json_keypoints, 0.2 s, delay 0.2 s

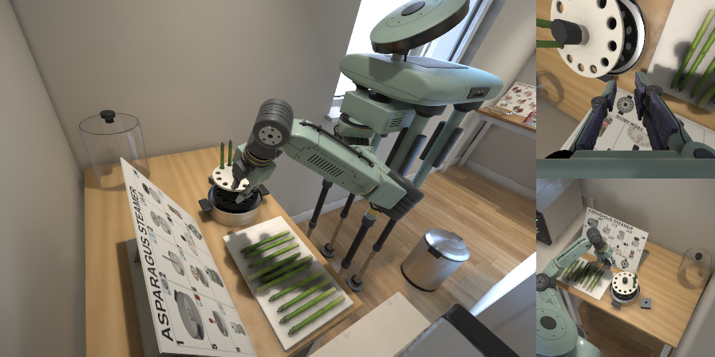R 710 95 1015, 6 -38 -92, -29 88 -38, 26. Base. Camera 925 543 1423, -45 -67 -59, -87 47 12
{"arm": {"points": [703.5, 140.6, 1126.3, 717.1, 75.0, 1024.1, 703.5, 115.6, 1006.7]}, "base": [0.0, 0.0, 0.000]}

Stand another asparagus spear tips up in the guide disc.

{"arm": {"points": [714.3, 131.2, 1116.0, 700.2, 96.7, 999.6, 722.0, 137.2, 994.2]}, "base": [0.1, 0.0, 0.000]}
